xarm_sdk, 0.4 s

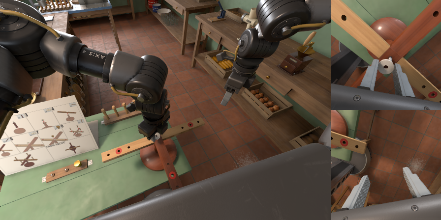R 399 -357 312, 0 0 -100, 61 -79 0, 65. L 365 -54 218, 0 0 -100, 58 -81 0, 29. Base. Camera 121 -21 703, 58 -17 -80, -28 -96 0
right.set_servo_cartesian([399.4, -356.7, 311.9, -179.8, -0.1, 37.5])
right.set_gripper_position(506)
left.set_servo_cartesian([364.6, -53.8, 218.0, -179.8, 0.0, 35.6])
left.set_gripper_position(224)
base.move(0.0, 0.0, 0.0)

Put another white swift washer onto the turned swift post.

right.set_servo_cartesian([399.5, -356.9, 311.8, -179.8, -0.2, 37.5])
left.set_servo_cartesian([373.7, -56.9, 205.6, -180.4, 0.1, 35.6])
left.set_gripper_position(180)
